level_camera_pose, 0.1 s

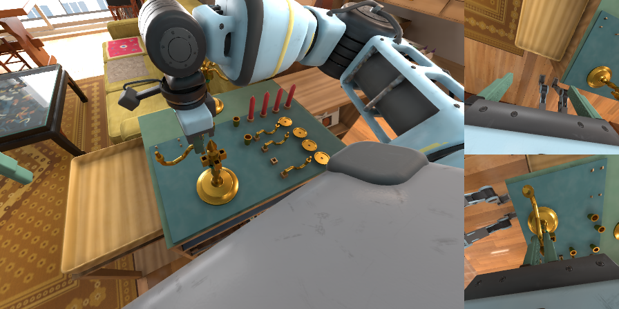R -77 293 240, -1 100 -1, -44 0 90, 9. L -370 226 94, 0 100 0, 85 0 53, 110. Base. Head -32 54. Camera 532, 0 81 59, 100 0 0
R481573310499600499456500590009 L408557273500600500585500553110 B500500500 E500500

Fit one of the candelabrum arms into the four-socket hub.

R481574310499600499456500590000
